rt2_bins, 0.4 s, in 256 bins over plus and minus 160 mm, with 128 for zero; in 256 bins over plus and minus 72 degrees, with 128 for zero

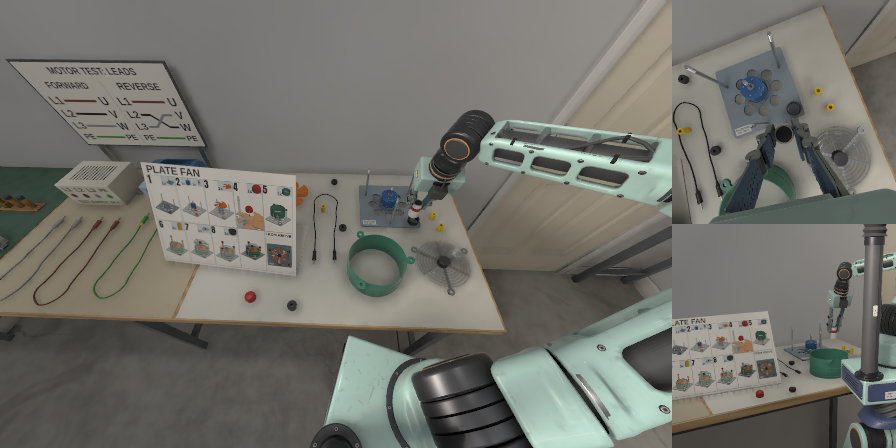R 500 67 149, 32 7 -94, 19 -98 0, 28. Base. Camera -8 158 630, 59 19 -79, 30 -95 0

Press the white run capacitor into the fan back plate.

0 161 118 87 129 128 125 225 128 128 128
